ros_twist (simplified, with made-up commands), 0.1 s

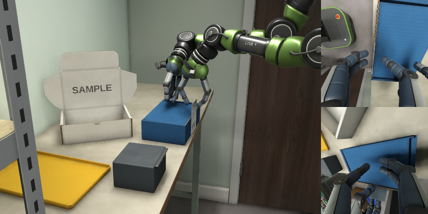R 643 -186 910, 17 38 -91, -30 -86 -41, 21, tips 0 -19 146, 12 19 146, -12 18 147. L 552 -140 911, 1 3 -100, 98 -22 0, 29, tips 0 24 145, 12 -22 147, -12 -22 147. Base. Camera 561 958 1279, 9 -94 -33, -100 -10 0

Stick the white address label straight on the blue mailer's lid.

right_twist: {linear: {x: 0.000, y: 0.000, z: 0.000}, angular: {x: 0.00, y: 0.00, z: 0.00}}
right_gripper: {position: 0.021}
right_thumb: {thumb_x: 0.000, thumb_y: 0.000, thumb_z: 0.000}
right_index: {index_x: 0.000, index_y: 0.000, index_z: 0.000}
right_middle: {middle_x: 0.000, middle_y: 0.000, middle_z: 0.000}
left_twist: {linear: {x: 0.000, y: 0.000, z: 0.000}, angular: {x: 0.00, y: 0.00, z: 0.00}}
left_gripper: {position: 0.019}
left_thumb: {thumb_x: 0.000, thumb_y: -0.012, thumb_z: 0.000}
left_index: {index_x: 0.000, index_y: 0.014, index_z: 0.000}
left_middle: {middle_x: 0.000, middle_y: 0.014, middle_z: 0.000}
cmd_vel: {linear: {x: 0.000, y: 0.000}, angular: {z: 0.00}}
